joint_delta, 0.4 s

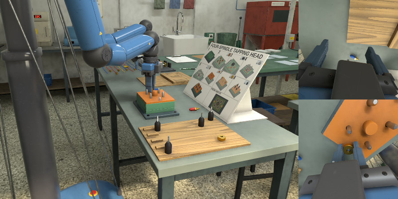R joints -42 9 92 0 -101 77, 386 57 79, 0 0 -100, -58 -82 0, 25. L joints 22 5 103 0 -108 67, 431 361 115, 0 0 -100, 100 -2 0, 94. Torso joints 770. Base. Camera 126 -1031 415, 22 92 -33, 97 -23 0

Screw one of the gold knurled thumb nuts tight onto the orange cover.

R500500499500500508511 B500500500
